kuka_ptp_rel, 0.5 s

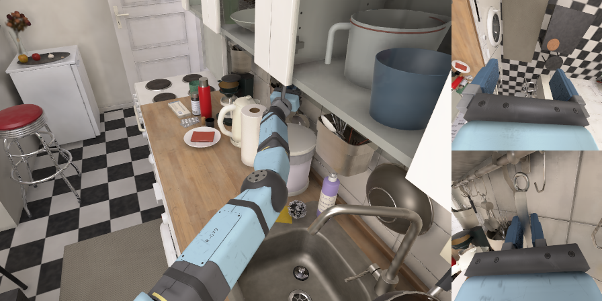R joints 97 57 -117 31 -24 -34 -52, 735 -964 395, 58 -77 28, -81 -59 6, 17. L joints 152 2 -122 66 -25 99 -130, 512 -15 644, 0 0 -100, 0 100 0, 94. Torso joints 363. Camera -119 -410 846, 77 -25 -59, -34 -94 -4

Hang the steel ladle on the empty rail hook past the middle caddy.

R: PTP_REL {A1 -0.54, A2 -0.49, A3 0.40, A4 -0.77, A5 1.46, A6 -0.11, A7 -0.84}
R: GRIP(0.0)
L: PTP_REL {A1 -0.05, A2 -0.02, A3 -0.01, A4 -0.06, A5 -0.01, A6 0.01, A7 -0.02}
